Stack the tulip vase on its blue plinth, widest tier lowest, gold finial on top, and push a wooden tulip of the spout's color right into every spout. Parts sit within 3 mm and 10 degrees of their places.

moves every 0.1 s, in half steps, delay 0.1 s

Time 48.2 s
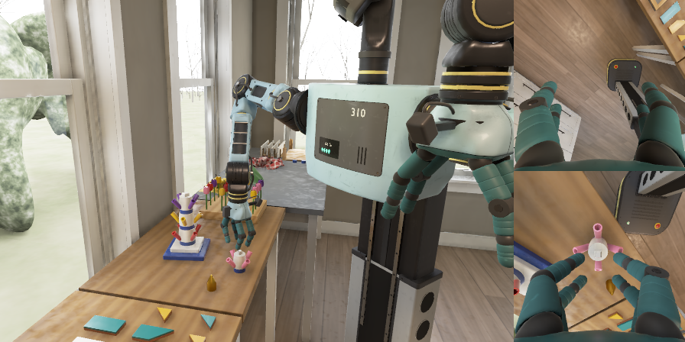C515 R489625497500600499561500421038t519473631i519527631m481527631r481473631e496512548 L555539337500600500447500585112t519566631i519434631m481434631r481566631e622518327

hold
R502500501
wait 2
R503512507502502501500
R504528509503502499500
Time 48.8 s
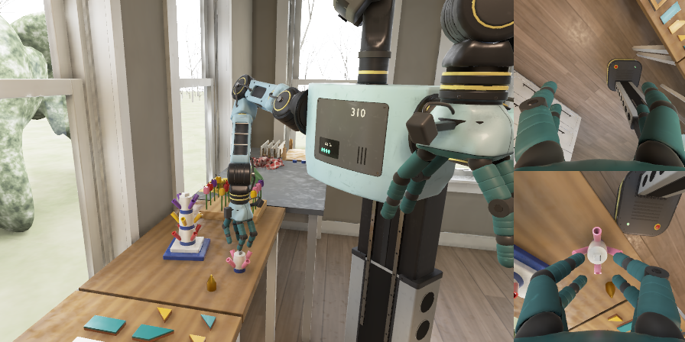C515 R489625498500600500561500421038t519473631i519527631m481527631r481473631e495513548 L555539337500600500447500585112t519566631i519434631m481434631r481566631e622518327

R504548509
R501560506
R501558503
R501548503
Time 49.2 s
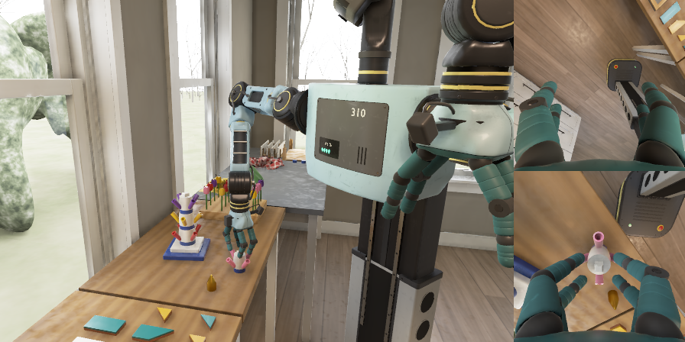C515 R490634499500600501561500421038t519473631i519527631m481527631r481473631e493518547 L555539337500600500447500585112t519566631i519434631m481434631r481566631e622518327

R502530501
R502516501
hold
hold
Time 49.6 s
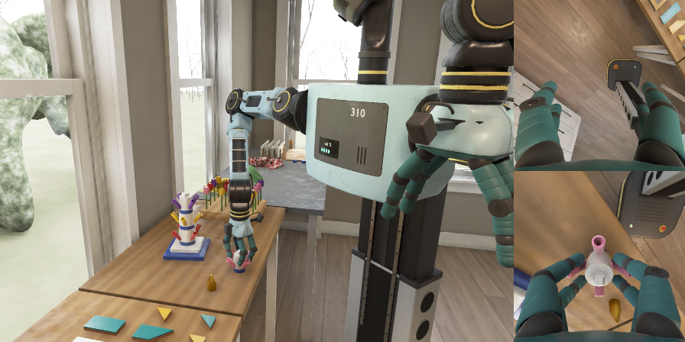C515 R490639499500600501561500421038t519473631i519527631m481527631r481473631e490523545 L555539337500600500447500585112t519566631i519434631m481434631r481566631e622518327

R502500501
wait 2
Rt500511500i500488500m500488500r500511500
hold
Rt500512500i500488500m500488500r500511500
Rt500503500i500495499m500495499r500504499
